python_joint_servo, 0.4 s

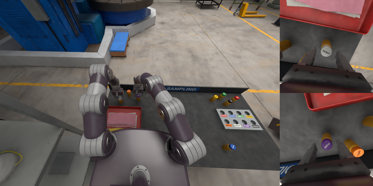R joints -26 68 11 58 0 44 25, 531 42 95, 0 0 -100, -1 100 0, 65. L joints 5 53 17 85 0 25 -4, 495 226 94, -1 0 -100, -1 100 0, 65. Torso joints 810. Base. Camera 16 5 875, 57 3 -82, 5 -100 0
right.servo_j([-0.455, 1.182, 0.190, 1.005, 0.004, 0.764, 0.442])
right.gripper.move(0.065)
left.servo_j([0.085, 0.932, 0.292, 1.479, 0.005, 0.443, -0.078])
left.gripper.move(0.065)
torso.move(0.810)
base.move(0.000, 0.000, 0.000)

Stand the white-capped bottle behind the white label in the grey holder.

right.servo_j([-0.454, 1.288, 0.188, 0.932, 0.004, 0.730, 0.441])
right.gripper.move(0.064)
left.servo_j([0.085, 1.031, 0.308, 1.412, 0.006, 0.393, -0.079])
left.gripper.move(0.064)
